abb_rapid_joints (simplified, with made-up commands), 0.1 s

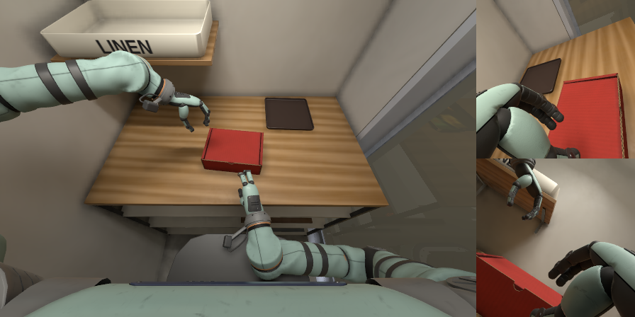R joints 15 26 -76 131 -38 -94 113, 319 -8 927, 71 26 -65, 69 -7 72, 39, tips 12 14 105, 18 65 105, 3 66 105. L joints 84 68 -78 105 127 -52 7, 470 122 1021, -21 -14 -97, -55 84 0, 35, tips 13 -16 104, 17 -63 106, 3 -63 106. Torso joints 275. Base. Head 0 52. Camera 114 1 1389, 54 0 -84, 0 -100 0
T_ROB_R: MoveAbsJ [15.0,25.5,-76.3,130.6,-37.7,-93.9,113.1], v10, fine, tool0;
T_ROB_R: g_MoveTo 39.5;
T_ROB_R: Set_thumb [12.2,13.6,104.6];
T_ROB_R: Set_index [17.6,65.3,105.3];
T_ROB_R: Set_middle [3.1,66.1,105.2];
T_ROB_L: MoveAbsJ [83.8,67.9,-78.2,104.8,126.6,-52.3,7.0], v10, fine, tool0;
T_ROB_L: g_MoveTo 34.6;
T_ROB_L: Set_thumb [12.6,-15.8,104.2];
T_ROB_L: Set_index [17.5,-62.9,105.7];
T_ROB_L: Set_middle [3.2,-63.0,105.8];
Set_torso [274.9];
Set_base [0.0,0.0,0.0];
Set_head [0.0,52.0];

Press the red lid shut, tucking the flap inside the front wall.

Stop;
